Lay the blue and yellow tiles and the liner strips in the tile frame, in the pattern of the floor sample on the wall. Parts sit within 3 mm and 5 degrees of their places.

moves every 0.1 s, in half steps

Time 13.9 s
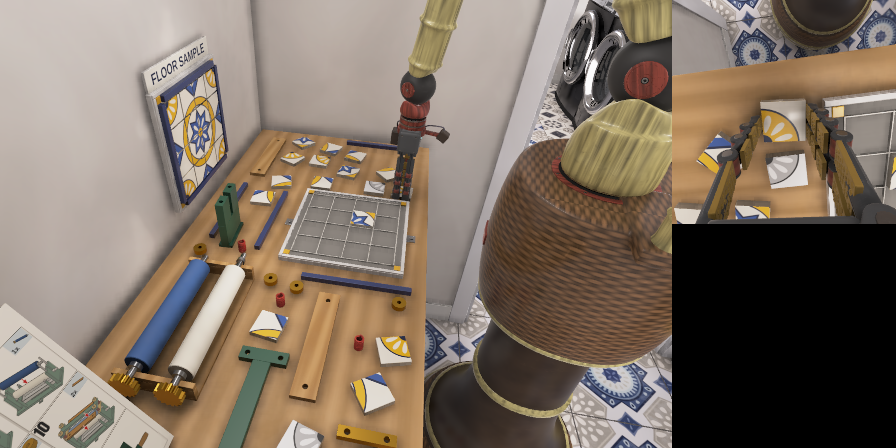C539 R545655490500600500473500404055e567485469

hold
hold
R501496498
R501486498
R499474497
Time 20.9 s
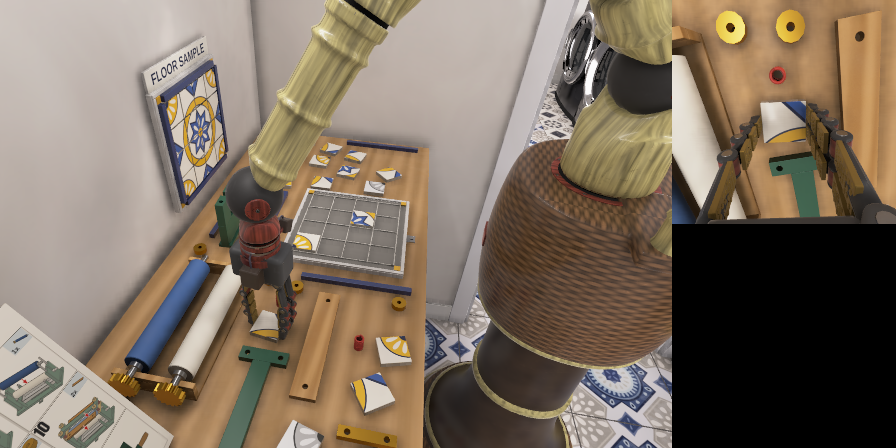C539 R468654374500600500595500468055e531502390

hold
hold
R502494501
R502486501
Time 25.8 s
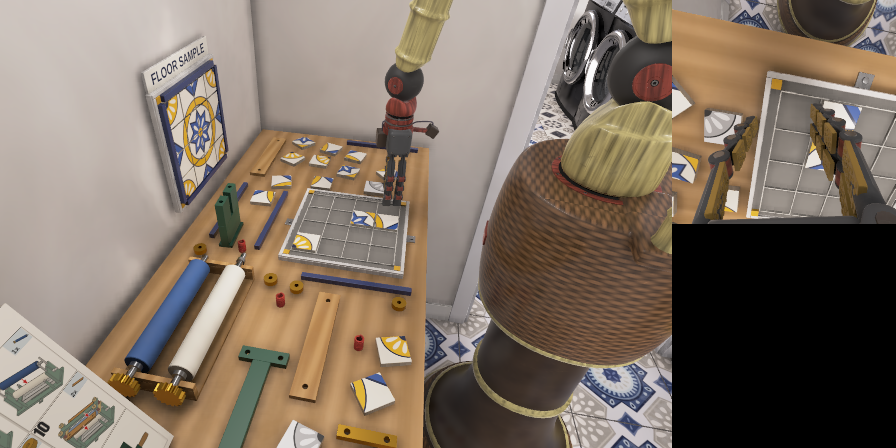C539 R534645474500600499507499400066e563478452

R515496609502464501500
R516500607503462499500
R516504607503462499500
R516506607503464499500
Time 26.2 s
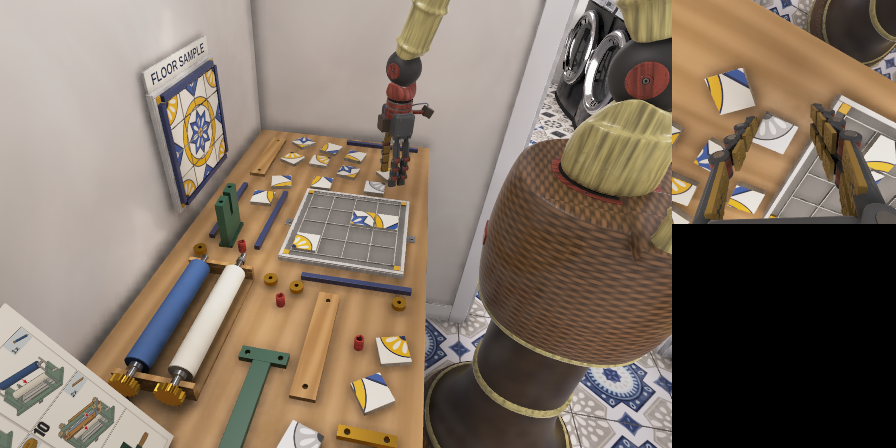C539 R537646497500600499534499406066e568481465

R513510599502466501500
R511514585502470501500
R511516558503480499500
R506514534503488499500
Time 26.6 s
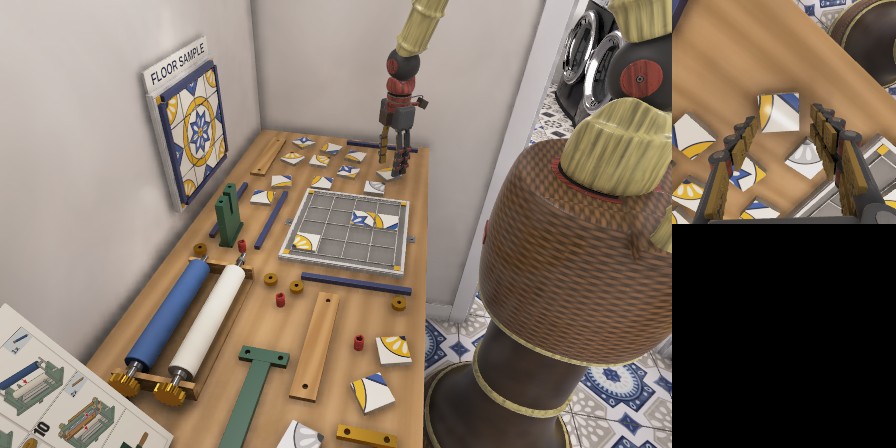C539 R539649514500600499551499414066e570487476

R501508512
hold
hold
hold
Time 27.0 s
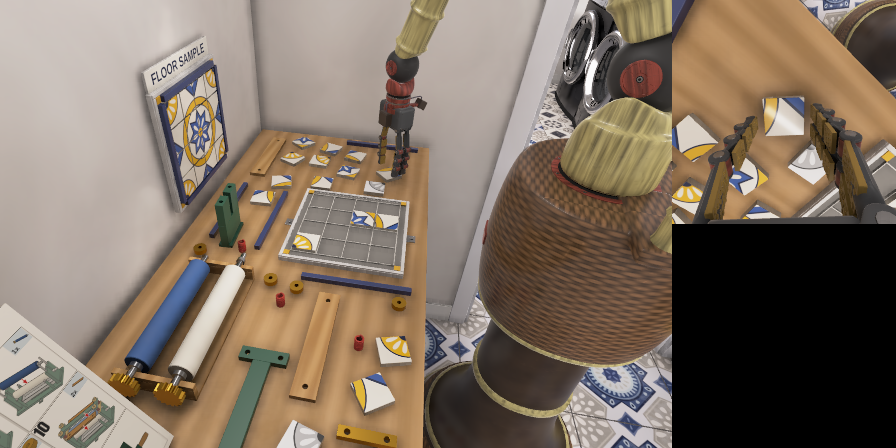C539 R539650514500600500552500414066e570488477

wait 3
R502496496
hold
hold
R502498496
hold
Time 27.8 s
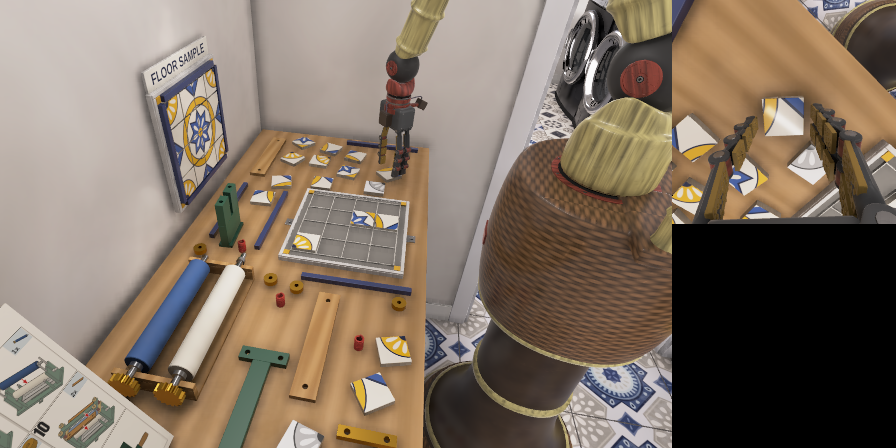C539 R539650514500600500552500414066e570488477

R501502498
R500510500
R501518498
R501518498
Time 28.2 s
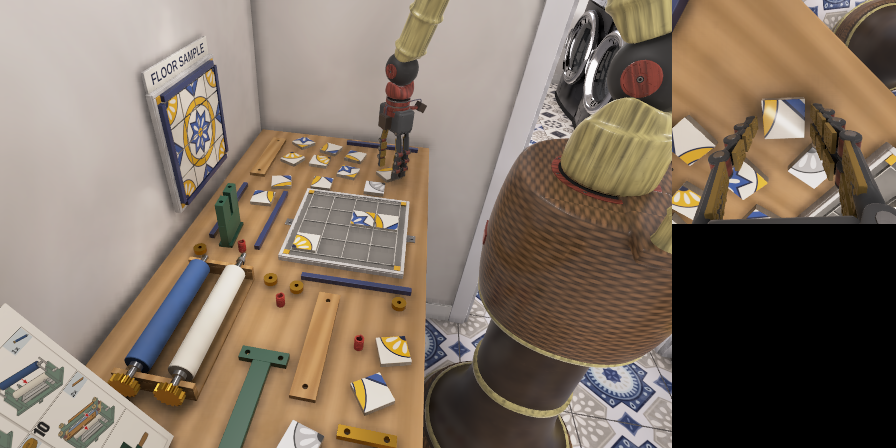C539 R539653514500600500552500414066e569491478

R501508498
R501500498
hold
hold
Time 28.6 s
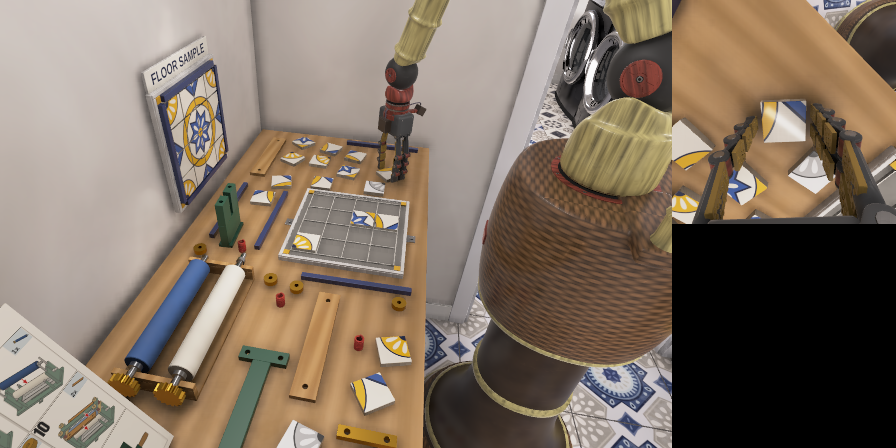C539 R539655514500600500552500414066e569492479

R501496498500500500479
hold
hold
hold
hold
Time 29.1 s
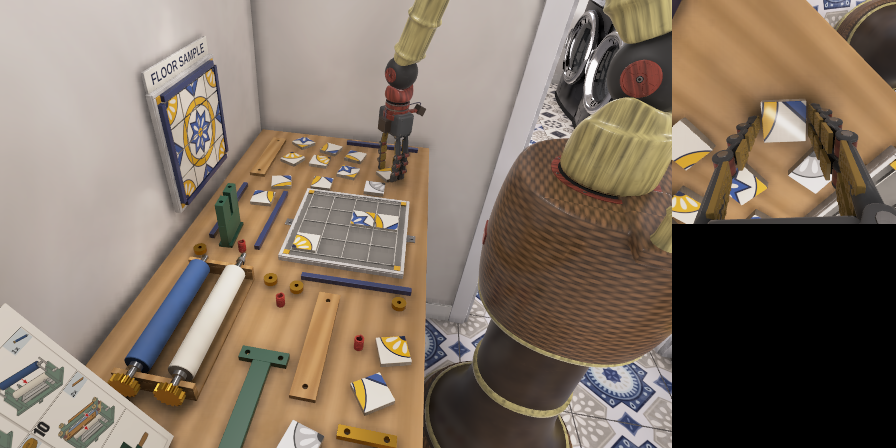C539 R539655515500600500552500414058e569492479

hold
hold
hold
hold
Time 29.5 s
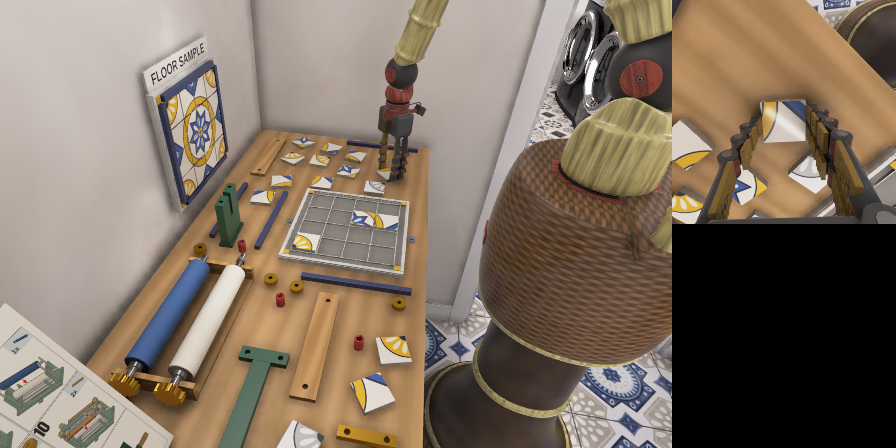C539 R539655515500600500552500414054e569492479

hold
R501492498
R501482498
R496470489502504501500
